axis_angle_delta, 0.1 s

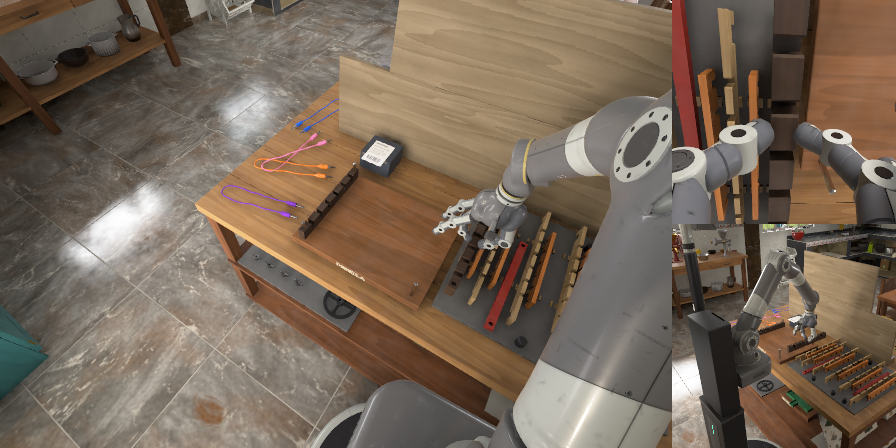R 595 102 161, 1 6 -100, 8 100 6, 16, tips 0 -21 175, 30 96 176, 0 18 177, -30 95 176. Base. Camera 5 192 872, 52 28 -81, 48 -88 0

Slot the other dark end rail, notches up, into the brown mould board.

position: -1.2 3.9 0.1; rotation: 0.79 0.53 0.30 0.2; gripper: 0.1; thumb: 0.0 1.8 -0.7; index: 0.0 0.0 0.0; middle: 0.0 -2.7 -1.2; ring: 0.0 0.0 0.0
base: 0.0 0.0 0.0
